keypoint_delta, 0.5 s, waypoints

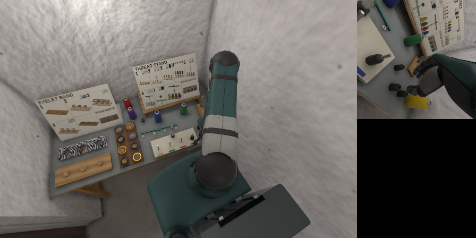R 173 912 487, 40 90 18, -34 -4 94, 34, tips 15 23 124, 21 71 125, 4 71 125. Base. Camera 1021, 0 86 52, 100 0 0

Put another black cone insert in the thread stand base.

R544573519534480503528484511t500500500i500500500m500500500 B500500500
